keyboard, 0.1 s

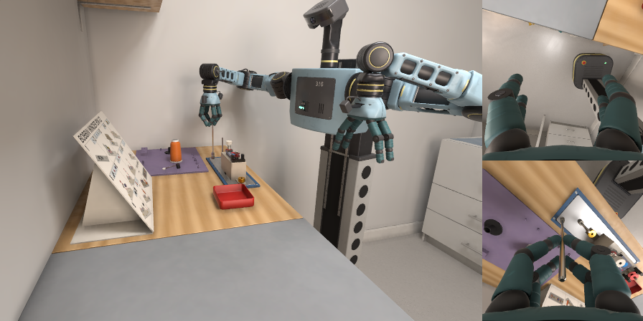R -132 226 1318, 0 100 0, 87 0 -49, 0, tips 18 -9 131, 19 8 131, -19 5 130, -19 -6 130. L 307 187 726, 0 100 0, -51 0 86, 112, tips 19 66 131, 19 -66 131, -19 -66 131, -19 66 131. Base. Camera 406, 1 29 96, 100 -2 0

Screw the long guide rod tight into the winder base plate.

R> a3 w4 e13
